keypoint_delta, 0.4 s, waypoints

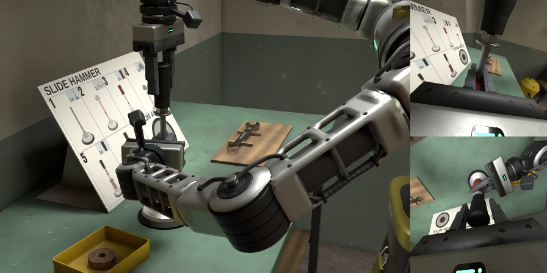R -87 263 1017, 0 100 0, -45 0 -89, 47. L -83 380 1034, 16 2 99, 99 0 -16, 12. Base. Camera 546, 0 34 94, 100 1 0

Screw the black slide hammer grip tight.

R499501500492500480511500520 L500508500489507501512507497 B499500500
